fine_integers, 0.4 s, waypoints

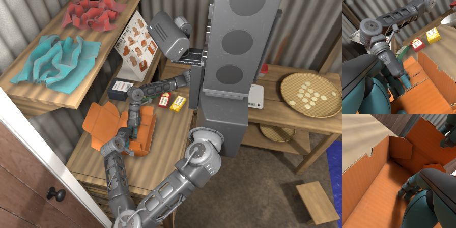R 419 -73 27, 2 1 -100, -1 100 1, 83, tips 16 -2 125, 21 96 125, 4 97 125, -12 97 121. L 413 49 122, 1 -23 -97, -4 97 -23, 29, tips 16 -17 107, 16 -78 107, 6 -43 74, -10 -40 66. Base. Camera 65 652 1216, 12 -59 -80, -98 -19 -2
41902,-7308,2651,-143,31262,217,8315,1551,-206,12471,2070,9566,12514,419,9652,12528,-1245,9668,12149,41282,4852,12153,-590,31122,-3663,2901,1622,-1661,10665,1612,-7775,10743,588,-4348,7415,-995,-4024,6636,0,0,0

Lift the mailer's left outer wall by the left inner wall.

41655,-7439,1308,-122,31361,30,6844,1500,745,12524,2156,9550,12547,304,9211,12669,-1249,9726,12152,41025,10716,14013,-602,31184,-3319,2950,1563,-1573,10694,1538,-7765,10720,571,-4353,7408,-996,-4098,6596,-1,0,0
